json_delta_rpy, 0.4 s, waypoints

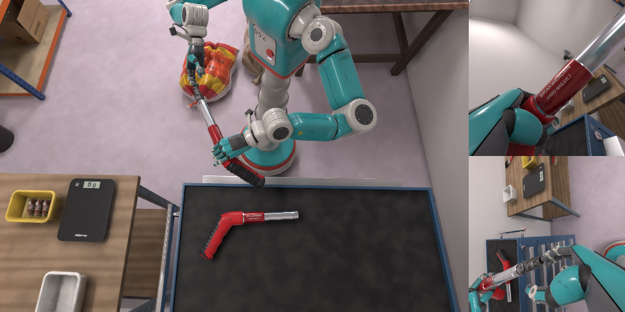R 320 -23 1099, 43 90 0, 42 -20 -89, 33, tips 10 9 82, 16 52 83, 4 53 83, -7 26 44, -14 26 40. L 424 176 1083, 52 -23 -82, -77 30 -57, 0, tips 10 -25 79, 14 -37 81, 3 -34 79, -8 -36 77, -17 -54 72. Camera 516 388 1685, -18 -28 -94, -73 68 -6

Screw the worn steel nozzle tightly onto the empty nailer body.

{"right": {"position": {"x": -0.1, "y": -0.2, "z": 0.0}, "thumb": {"thumb_x": 0.1, "thumb_y": -0.2, "thumb_z": 0.0}, "index": {"index_x": 0.0, "index_y": 0.2, "index_z": 0.0}, "middle": {"middle_x": 0.0, "middle_y": 0.1, "middle_z": 0.0}, "ring": {"ring_x": 0.0, "ring_y": 0.0, "ring_z": 0.1}, "little": {"little_x": 0.1, "little_y": 0.0, "little_z": 0.1}}, "left": {"position": {"x": 1.1, "y": 0.2, "z": -1.9}, "rotation": {"roll": -3.7, "pitch": 1.4, "yaw": -3.8}, "grip": 0.00, "thumb": {"thumb_x": 5.1, "thumb_y": -25.7, "thumb_z": -15.2}, "index": {"index_x": -1.5, "index_y": 14.0, "index_z": -5.9}, "middle": {"middle_x": 0.0, "middle_y": 0.1, "middle_z": 0.0}, "ring": {"ring_x": 0.1, "ring_y": 1.0, "ring_z": -0.3}, "little": {"little_x": 0.2, "little_y": 0.4, "little_z": 0.1}}}
